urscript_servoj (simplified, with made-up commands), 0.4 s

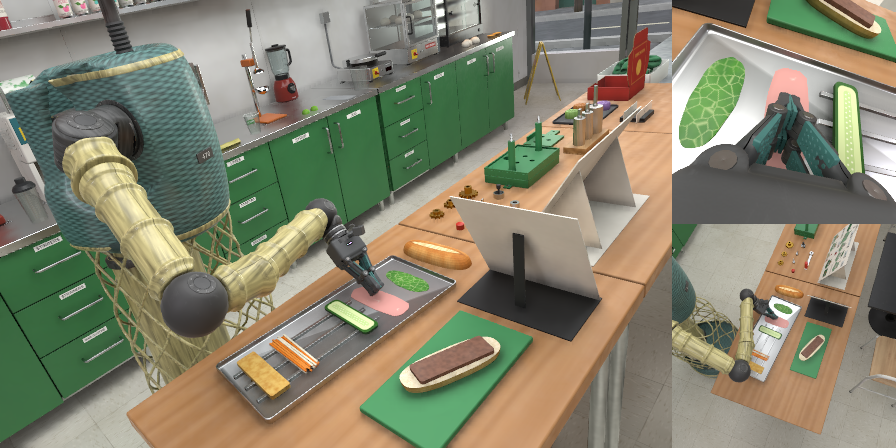R joints 60 29 83 118 14 108 115, 638 -41 35, 66 -34 -66, -45 -89 1, 0. Torso joints 797. Base. Camera 1084 -944 708, -45 78 -43, 89 41 -19
servoj([1.0527, 0.5005, 1.4454, 2.0652, 0.2436, 1.8859, 2.0004])
rq_move(255)
set_torso([0.797])
set_base([0.000, 0.000, 0.0000])

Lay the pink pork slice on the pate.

servoj([1.0732, 0.5330, 1.4320, 2.1103, 0.2331, 1.8476, 1.9719])
rq_move(158)
